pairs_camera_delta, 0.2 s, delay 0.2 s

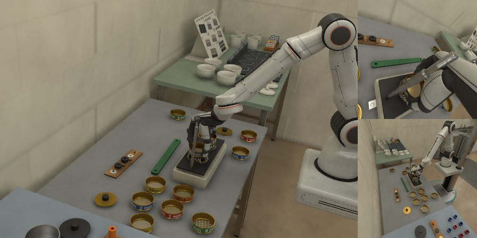R 81 116 1617, -9 89 45, -40 -45 80, 73, tips 21 18 176, 34 113 178, 9 112 178, -14 61 79, -31 59 72. Base. Camera 1688, 9 -89 -45

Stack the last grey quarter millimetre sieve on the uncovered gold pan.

position x=+0 y=-6 z=-3 rotation rx=-0.1 ry=+0.0 rz=+0.0 grip=+6 thumb thumb_x=+0 thumb_y=-3 thumb_z=+0 index index_x=+0 index_y=+3 index_z=+0 middle middle_x=+0 middle_y=+3 middle_z=+0 ring ring_x=-1 ring_y=+0 ring_z=+0 little little_x=+1 little_y=+0 little_z=+0
